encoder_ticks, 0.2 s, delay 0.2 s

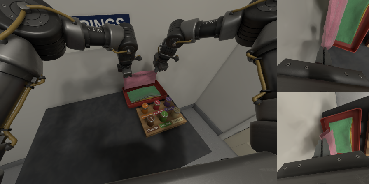R joints 121 24 -127 91 -52 6 59, 673 -223 205, 43 6 -90, -89 -13 -44, 3. L joints 117 -8 -117 74 -68 8 91, 642 -5 207, 44 6 -90, -89 -13 -44, 3. Torso joints 671. Base. Head -9 46. Camera 130 -13 569, 69 -10 -72, -15 -99 0
3429,2325,602,3081,1455,2117,2722,3,3384,1955,716,2894,1279,2140,3082,3,671,0,0,2048,1949,2570

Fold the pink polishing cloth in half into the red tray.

3335,2378,649,3070,1512,1971,2636,0,3323,1911,686,2852,1297,2013,3109,0,672,0,0,2048,1950,2570
